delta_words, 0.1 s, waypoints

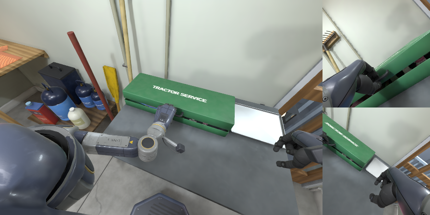R 341 385 140, -9 100 3, 30 0 95, 16, tips 15 25 124, 15 69 125, 6 44 74, -10 40 66, -21 39 60. L 53 501 382, 25 73 64, -29 69 -67, 0, tips 16 -39 124, 21 -51 124, 4 -50 125, -13 -53 121, -28 -51 109. Base. Head 22 50. Camera 588, 0 77 64, 100 0 0

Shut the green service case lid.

R near 1 close 1t500500500i500500500m500500498r500500500l501500499 L left 1 down 4 near 2 tipnear 1 tipright 1 open 1t502479491i499505498m500504498r501501499l501504499 B500499500 E497500
